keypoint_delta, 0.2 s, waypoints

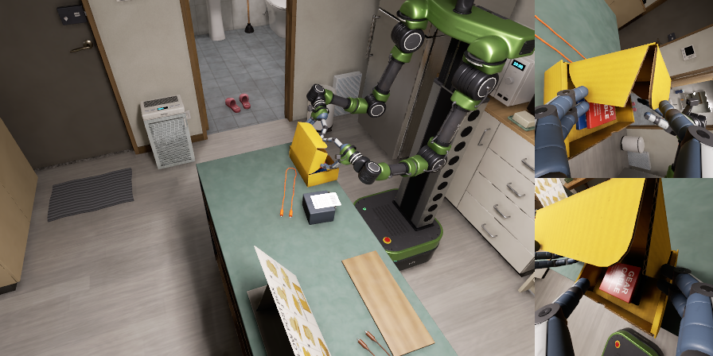R 200 1083 1425, -33 62 -71, -67 37 64, 95, tips 0 -57 146, 12 57 146, -12 53 147. L 242 1060 1268, -73 38 56, 3 -81 59, 96, tips 0 58 146, 12 -56 146, -12 -56 146. Base. Camera 2064, -1 69 72, 100 2 0

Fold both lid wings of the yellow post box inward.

R505508501499507506498495498t500501500i500498500m500502500 L497496517483535480513516473t500499500i500500500m500500501 B500500500
